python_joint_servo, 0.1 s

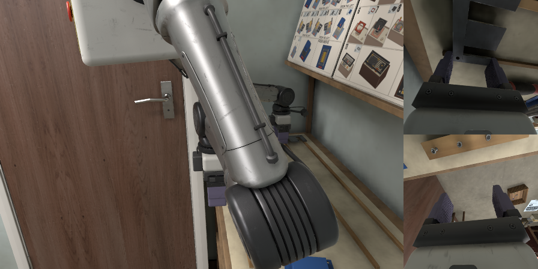R joints 9 39 -78 136 17 -99 101, 145 -123 127, 0 0 -100, -31 -95 0, 77. L joints 36 10 -9 42 13 -77 -19, 594 306 29, 0 0 -100, -31 -95 0, 63. Torso joints 526. Base. Camera -71 -700 489, 29 89 -34, 94 -33 -5
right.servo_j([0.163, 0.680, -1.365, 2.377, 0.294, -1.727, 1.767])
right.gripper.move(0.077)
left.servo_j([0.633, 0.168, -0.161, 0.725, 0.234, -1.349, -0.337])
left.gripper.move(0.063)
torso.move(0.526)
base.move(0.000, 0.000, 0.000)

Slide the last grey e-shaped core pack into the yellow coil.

left.servo_j([0.617, 0.172, -0.160, 0.770, 0.234, -1.377, -0.329])
left.gripper.move(0.054)
